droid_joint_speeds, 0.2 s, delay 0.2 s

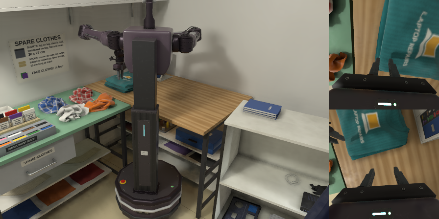R joints 92 14 -97 97 -67 -8 126, 467 74 991, 18 25 -95, 73 -69 -5, 55. L joints 100 63 -120 110 -68 -5 17, 423 307 916, 2 2 -100, 88 -48 1, 25. Torso joints 791. Base. Camera -1660 -290 1661, 90 10 -43, 12 -99 2

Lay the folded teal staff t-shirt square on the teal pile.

[0.00, 0.00, 0.00, 0.00, 0.00, 0.00, 0.00, 0.50, 0.26, 0.30, 0.16, 0.29, -0.42, 0.05, 0.40, 0.66, 0.000, 0.000, 0.000, 0.00]
